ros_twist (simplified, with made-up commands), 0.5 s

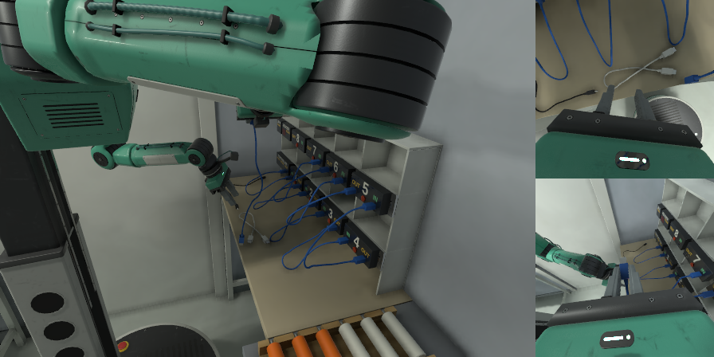R 426 3 426, 9 88 -47, 99 -10 -1, 15. L 396 149 114, 49 -3 -87, -45 -87 -22, 38. Base. Camera 190 -742 605, 32 85 -42, 94 -35 1

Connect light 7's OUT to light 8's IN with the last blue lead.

right_twist: {linear: {x: -0.004, y: 0.016, z: 0.168}, angular: {x: 0.09, y: -0.01, z: 0.29}}
right_gripper: {position: 0.000}
left_twist: {linear: {x: 0.011, y: -0.061, z: 0.038}, angular: {x: -0.21, y: 0.19, z: 0.57}}
left_gripper: {position: 0.038}
cmd_vel: {linear: {x: 0.000, y: 0.000}, angular: {z: 0.000}}
